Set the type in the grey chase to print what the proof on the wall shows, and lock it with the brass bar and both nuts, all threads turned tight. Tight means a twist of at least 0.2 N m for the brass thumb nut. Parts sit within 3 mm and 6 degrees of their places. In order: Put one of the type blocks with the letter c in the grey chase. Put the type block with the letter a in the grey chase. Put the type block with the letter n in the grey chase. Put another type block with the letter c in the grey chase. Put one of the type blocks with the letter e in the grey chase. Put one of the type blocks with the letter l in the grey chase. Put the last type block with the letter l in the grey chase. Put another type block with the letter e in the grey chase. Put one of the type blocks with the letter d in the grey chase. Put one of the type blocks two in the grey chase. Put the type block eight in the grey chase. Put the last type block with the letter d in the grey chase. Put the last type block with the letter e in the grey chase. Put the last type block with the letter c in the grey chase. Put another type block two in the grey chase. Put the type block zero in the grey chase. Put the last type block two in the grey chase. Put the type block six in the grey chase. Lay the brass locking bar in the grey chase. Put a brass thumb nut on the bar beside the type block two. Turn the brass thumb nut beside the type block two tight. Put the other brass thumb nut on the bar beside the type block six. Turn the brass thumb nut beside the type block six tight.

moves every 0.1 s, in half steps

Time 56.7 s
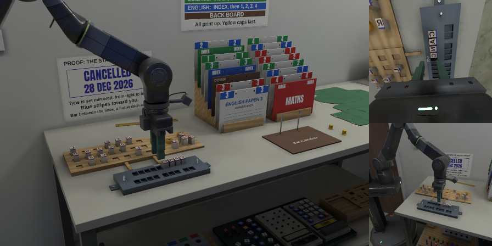C521 R479608476500600500544500410031e407491470

R417490518
R417498518
R417498516
R415498517502498501500
R417498518
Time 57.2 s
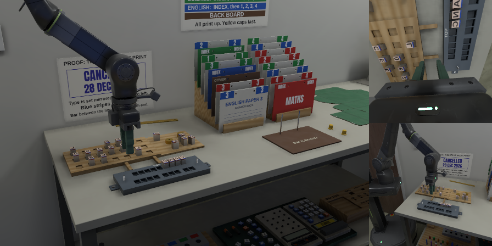C521 R457607481500600500545500411031e394481472

R420502518500500500500
R424506516
R440512513
R463516508
R483512503
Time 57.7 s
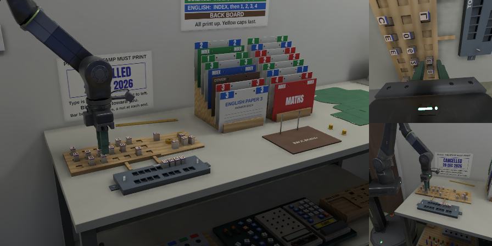C521 R441610485501600500545500411031e386477474

R493504500
hold
hold
hold
R498512499
R498522499
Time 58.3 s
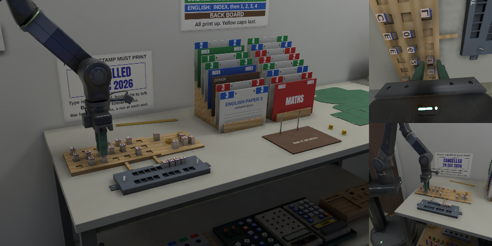C521 R440612485500600500545500411031e387478474

R498522499
R498514499
hold
hold
R497498501500500500469
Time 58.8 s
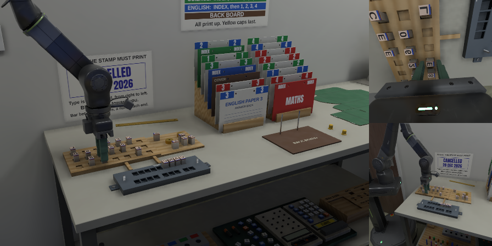C521 R440615485500600500545500411031e389479476

hold
hold
hold
R498496499
R498482499
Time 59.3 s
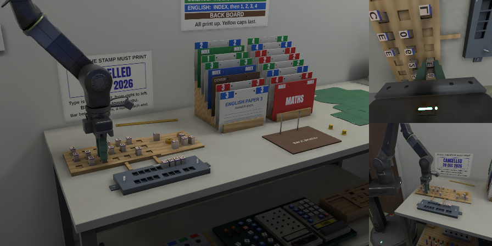C521 R440615485500600500545500411019e389479476

R500466500
R504458498
R515458493
R542468485
R570480480
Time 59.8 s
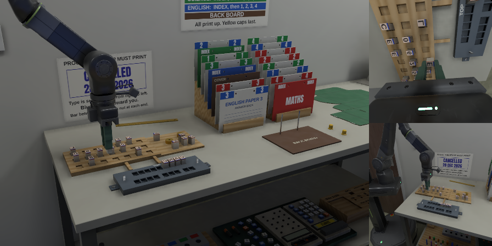C521 R447605483500600500545500411019e386476472

R586492474
R590498472
R591500473
R589500473
R583502474
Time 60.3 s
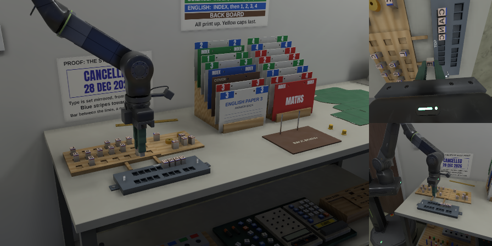C521 R471605476499600500545500411019e400485469

R572506476
R553512483
R531514490
R512508496
R503502499
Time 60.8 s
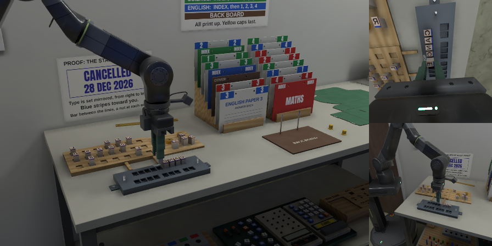C521 R482608473500600500545500411019e409492468

hold
hold
R496510499
R494522498
R496526499
R497520501
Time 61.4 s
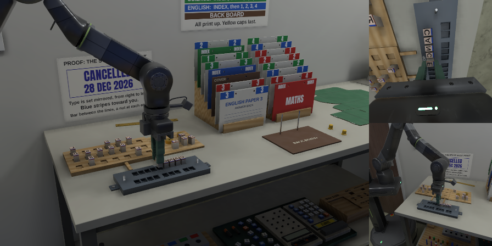C521 R482612473500600500545500411019e411494468

R497516501
R497514501
R498508499
hold
hold
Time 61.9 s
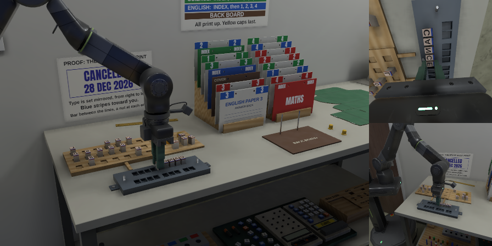C521 R482615473500600500545500411019e412496469

R497500501500500500512
hold
hold
hold
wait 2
R498488499
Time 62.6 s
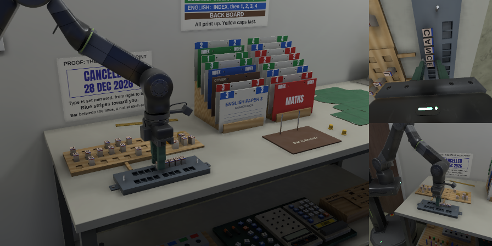C521 R482615473500600500545500411031e412496469

R498472499
R488462514
R468462539
R453472562
R446486572
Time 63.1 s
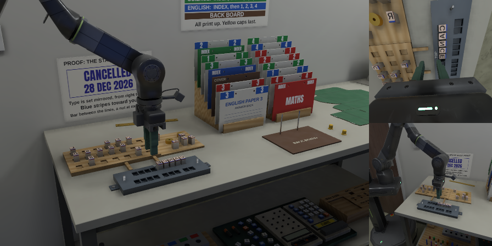C521 R475607482500600500545500411031e405490472

R446496572
R449504567
R458508554
R470516537
R484514520
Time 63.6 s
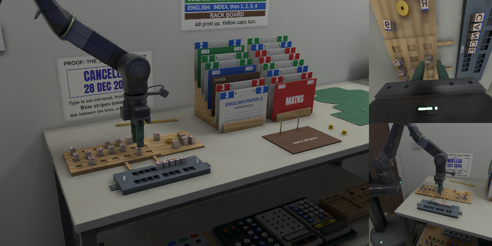C521 R465610497500600500545500411031e399488480

R493508507
hold
hold
R497510501
R497520501
R497522501
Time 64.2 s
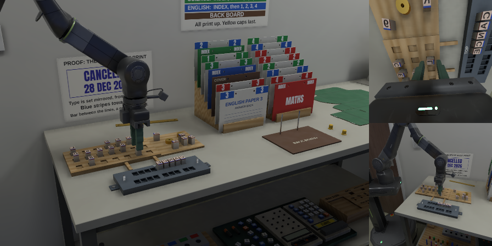C521 R464613497500600500545500411031e400489481

R498514499
R498506499
hold
R497498501501500498469
hold
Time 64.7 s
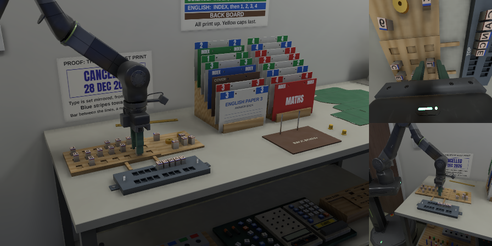C521 R464615497500600500545500411031e401490481

hold
hold
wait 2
R498496499
R498482499
R498466499
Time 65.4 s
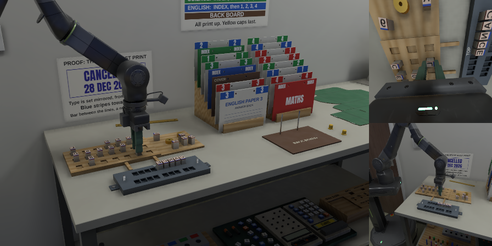C521 R464614497500600500545500411019e401489481

R500456493
R504458483
R516468462
R527480443
R533490430
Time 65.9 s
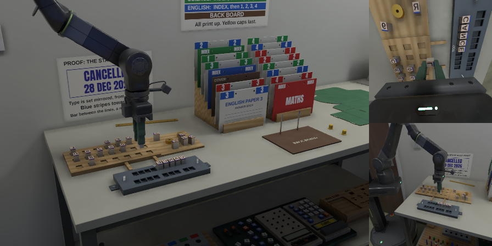C521 R468605490500600501545500411019e399486475

R535496432
R535504432
R531508434
R522512450
R514514469
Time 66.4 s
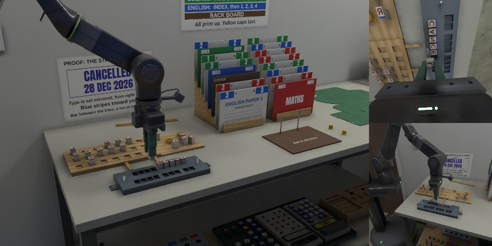C521 R477607473500600501545501411019e405489467

R505510486
hold
hold
hold
hold
R498510499
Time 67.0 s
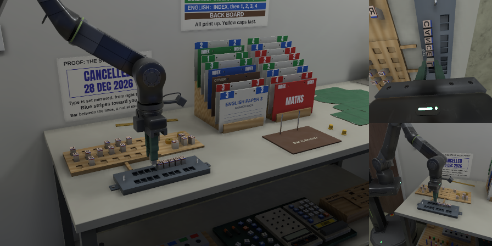C521 R478608471500600500545500411019e407490467

R498522499
R498526499
R497520501
R496516499
R497514501
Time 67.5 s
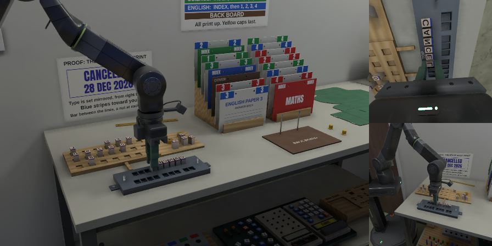C521 R478614471500600500545500411019e409493468

R497508501
hold
hold
R498498499500500500512
hold
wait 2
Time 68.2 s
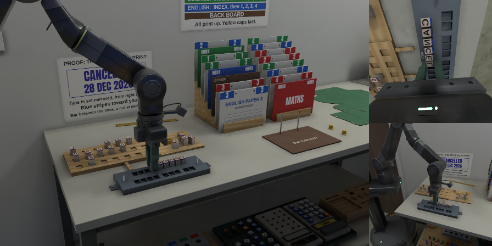C521 R478615471500600500545500411019e410493468

hold
hold
R497496501
R497482501
R492468502
R468462512
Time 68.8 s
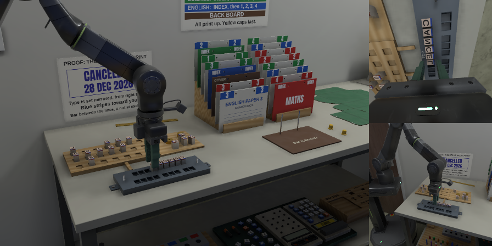C521 R478612471500600500545500411031e408491467

R437466525
R421476533
R416490535
R415498536
R413498535
